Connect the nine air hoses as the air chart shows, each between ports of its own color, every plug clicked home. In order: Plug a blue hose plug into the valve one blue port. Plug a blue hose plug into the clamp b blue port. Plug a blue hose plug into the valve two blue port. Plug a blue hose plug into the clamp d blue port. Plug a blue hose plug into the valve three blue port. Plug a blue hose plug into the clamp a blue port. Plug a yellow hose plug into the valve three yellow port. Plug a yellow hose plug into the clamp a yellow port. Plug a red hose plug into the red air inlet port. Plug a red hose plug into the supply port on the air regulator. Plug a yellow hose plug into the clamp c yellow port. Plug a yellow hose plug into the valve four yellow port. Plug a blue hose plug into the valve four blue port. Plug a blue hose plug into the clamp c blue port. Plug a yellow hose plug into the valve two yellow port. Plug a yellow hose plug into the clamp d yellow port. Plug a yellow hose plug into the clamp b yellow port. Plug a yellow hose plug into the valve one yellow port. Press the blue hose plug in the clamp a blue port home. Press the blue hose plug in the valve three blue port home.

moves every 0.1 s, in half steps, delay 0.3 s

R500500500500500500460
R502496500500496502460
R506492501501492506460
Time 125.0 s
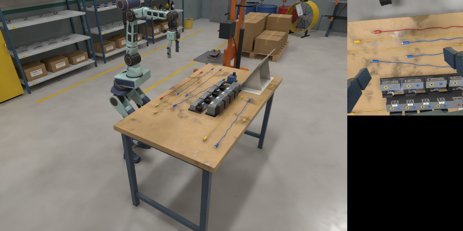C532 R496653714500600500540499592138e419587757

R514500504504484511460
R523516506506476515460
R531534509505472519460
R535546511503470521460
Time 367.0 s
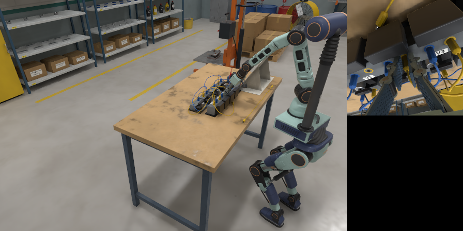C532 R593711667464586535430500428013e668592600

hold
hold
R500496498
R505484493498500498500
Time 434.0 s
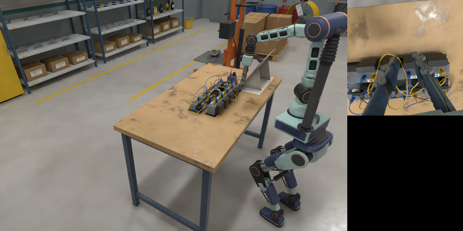C532 R613674639493600504459501409029e694587596

hold
hold
hold
hold
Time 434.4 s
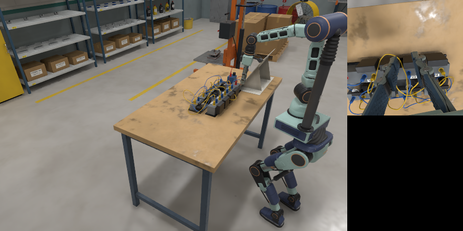C532 R613674639493600504459501409029e694587596

done
